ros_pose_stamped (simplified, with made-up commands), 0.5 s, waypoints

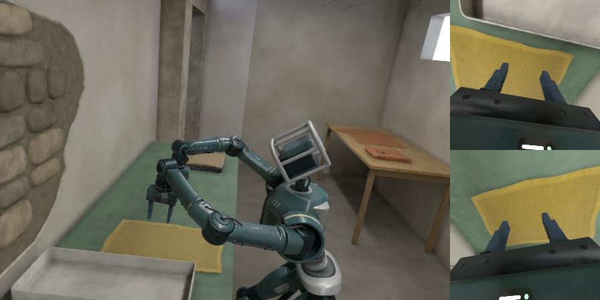R 561 -92 209, 11 0 -99, -99 0 -11, 62. L 565 144 210, 10 1 -99, 99 0 10, 62. Base. Camera 314 1239 866, 2 -95 -31, -99 -6 10
right_pose: {position: {x: 0.5608, y: -0.0919, z: 0.2091}, orientation: {x: -0.705, y: 0.707, z: -0.038, w: 0.037}}
right_gripper: {position: 0.0624}
left_pose: {position: {x: 0.5648, y: 0.1441, z: 0.2099}, orientation: {x: 0.706, y: 0.706, z: 0.039, w: 0.035}}
left_gripper: {position: 0.0615}
base: {forward: 0.0000, left: 0.0000, turn_left: 0.000}

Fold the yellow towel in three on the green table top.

right_pose: {position: {x: 0.4995, y: -0.1076, z: 0.1858}, orientation: {x: -0.705, y: 0.707, z: -0.031, w: 0.032}}
right_gripper: {position: 0.0599}
left_pose: {position: {x: 0.5031, y: 0.1348, z: 0.1855}, orientation: {x: 0.707, y: 0.706, z: 0.031, w: 0.030}}
left_gripper: {position: 0.0600}
base: {forward: -0.0002, left: 0.0001, turn_left: 0.000}
